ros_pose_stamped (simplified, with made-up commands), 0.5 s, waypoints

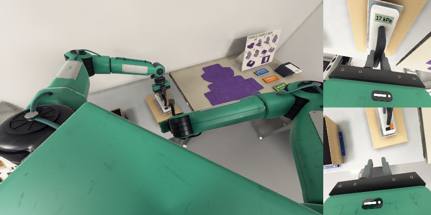R 342 110 208, 31 36 -88, 75 -66 0, 26. L 531 221 127, -22 -30 -93, 79 -62 1, 18. Base. Camera 118 32 744, 47 23 -85, 44 -90 0
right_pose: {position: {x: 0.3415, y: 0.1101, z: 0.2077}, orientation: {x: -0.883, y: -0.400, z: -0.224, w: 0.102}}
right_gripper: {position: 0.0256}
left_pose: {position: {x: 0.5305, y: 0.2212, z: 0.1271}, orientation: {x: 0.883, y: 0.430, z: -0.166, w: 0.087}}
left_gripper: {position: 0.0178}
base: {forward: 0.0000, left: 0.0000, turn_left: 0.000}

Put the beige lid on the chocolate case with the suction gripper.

right_pose: {position: {x: 0.3417, y: 0.1100, z: 0.2079}, orientation: {x: -0.883, y: -0.400, z: -0.224, w: 0.102}}
left_pose: {position: {x: 0.4707, y: 0.2342, z: 0.2346}, orientation: {x: 0.898, y: 0.397, z: -0.173, w: 0.077}}
left_gripper: {position: 0.0000}
base: {forward: -0.0005, left: 0.0006, turn_left: 0.000}
